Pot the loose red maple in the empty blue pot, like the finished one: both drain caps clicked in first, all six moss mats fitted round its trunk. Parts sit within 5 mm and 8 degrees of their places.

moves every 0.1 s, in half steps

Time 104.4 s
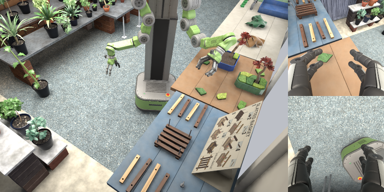C547 R432830638500600500555500583126t518426647i518574647m482574647r482426647e505743646 L605727515440572463448500585070t518543647i518457646m482456646r482543646e612720599

L490556423501540498500
L500560420499544504500
L513554430497540508500
L515538455496530507500
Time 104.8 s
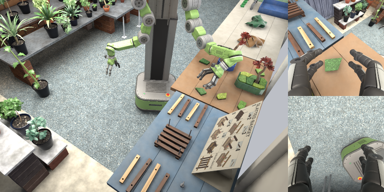C547 R432830637500600500555500583126t518426647i518574647m482574647r482426647e505743646 L605739500430569483476499597070t518543647i518457646m482456646r482543646e617712582

L514522477496518505500
L509508492497508501500
hold
hold
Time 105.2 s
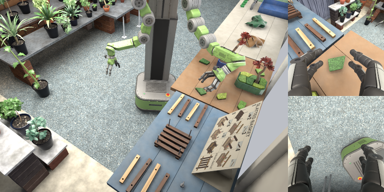C547 R432830638500600500555500583126t518426647i518574647m482574647r482426647e505742646 L607741498428568487481500598070t518543647i518457646m482456646r482543646e620707576

hold
hold
L495514503
L491530503
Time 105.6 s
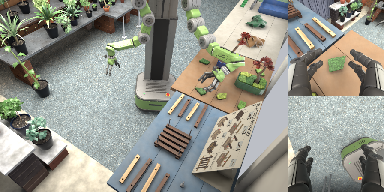C547 R432830638500600500555500583126t518426647i518574647m482574647r482426647e505742646 L606742498428568486481500598070t518543647i518457646m482456646r482543646e620707576

L489540502
L489540501
L489538501498498499500
L491530501t500497500i500503500m500503500r500497500
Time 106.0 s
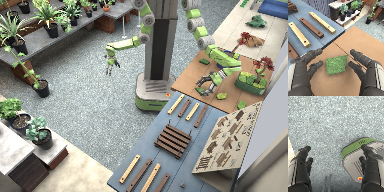C547 R432830638500600500555500583126t518426647i518574647m482574647r482426647e505743646 L604751498428568486481500598070t518543647i518457646m482456646r482543646e618711577

L495516503t500495500i500505500m500505500r500495500
Lt500495500i500505500m500505500r500495500
Lt500495500i500505500m500505500r500495500
Lt500495500i500505500m500505500r500495500
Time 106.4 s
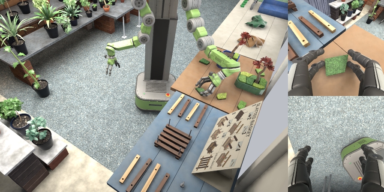C547 R432830638500600500555500583126t518426647i518574647m482574647r482426647e505743646 L604753498428568485480500598058t518537647i518463646m482462646r482538646e618712578

Lt500499500i500502500m500502500r500498500
Lt500496499i500506499m500507499r500493499
Lt500493499i500510499m500512499r500488499
Lt500492498i500512498m500514498r500486498
Lt500502500i500497501m500503500r500497500
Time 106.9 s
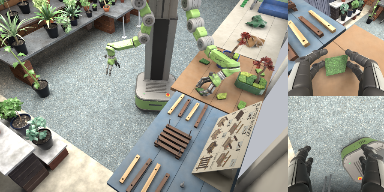C547 R432830638500600500555500583126t518426647i518574647m482574647r482426647e505743646 L604753498428568485480500598041t518530646i518472645m482464646r482536646e618712578

L499496502
L499480502m500504500
L504464506500496500500t500501501r500495500
L526452517500482500500i500499500m500505500
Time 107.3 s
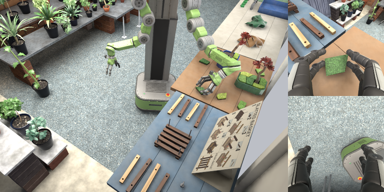C547 R432830638500600500555500583126t518426647i518574647m482574647r482426647e505743646 L604750498429568485479500598052t518534646i518466647m482463647r482537647e618712578

L549452531499466502500m500506500r500494500
L566456548499452502500e506552576
L574460561499442502500m500507500r500493499e500558587
L573464571500438500500e490556592
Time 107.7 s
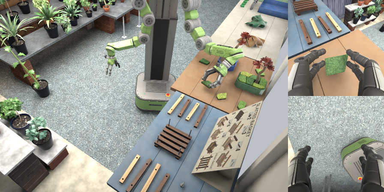C547 R432830638500600500555500583126t518426647i518574647m482574647r482426647e505743646 L617741506437568462449501586052t518534647i518466647m482463647r482537647e619721593

L563462576503438499500t500497500i500503500m500503499r500497499
L550466576503442499500t500495500i500505500m500501499r500499500
L542468569503448499500t500495500r500499500
L531478551503462499500t500499500i500501500r500499500
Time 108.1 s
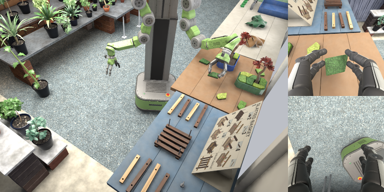C547 R432830638500600500555500583126t518426647i518574647m482574647r482426647e505743646 L629734521458569441418501558044t518530647i518470647m482463647r482537647e614729610

L519486532503476499500t500497499i500504499m500507499r500493499
L508494513t500494498i500509498m500512498r500488498
Lt500492497i500512497m500515497r500484497
L500500500502500501500t500494498
